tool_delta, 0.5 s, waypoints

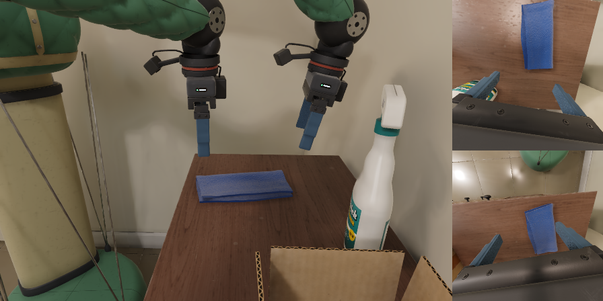R -47 205 545, -1 100 6, -10 -6 99, 110. L 155 206 568, -20 98 4, 17 0 99, 110. Camera 1159, 0 40 92, 100 1 0

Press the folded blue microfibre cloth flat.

done
